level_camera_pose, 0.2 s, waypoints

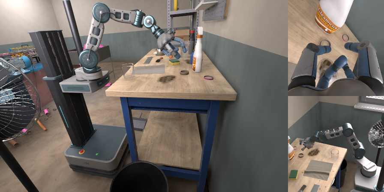R 192 174 868, 59 75 -29, -32 -11 -94, 47, tips 0 -33 158, 48 0 158, 0 33 158, 23 0 118. Camera 1195, -4 44 90, 100 8 0
R548543467559575471468489406047t500500500i500500500m500500500r500500500

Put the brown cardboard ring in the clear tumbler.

R553551470566571476468497405047i501500500m500501501r501500495
